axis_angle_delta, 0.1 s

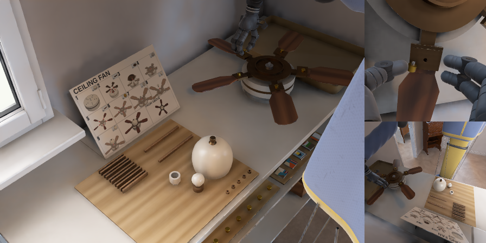R 1018 -380 932, -7 24 -97, -24 94 25, 56, tips 0 -40 165, 15 39 166, -15 38 166. Base. Camera -250 747 1996, 64 -39 -66, -55 -84 -3

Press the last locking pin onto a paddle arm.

position: 0.0 -0.1 0.9; rotation: -0.71 0.61 -0.37 0.1; thumb: 0.0 -0.1 0.0; index: 0.0 0.0 0.0; middle: 0.0 -0.1 0.0
base: 0.0 0.0 0.0
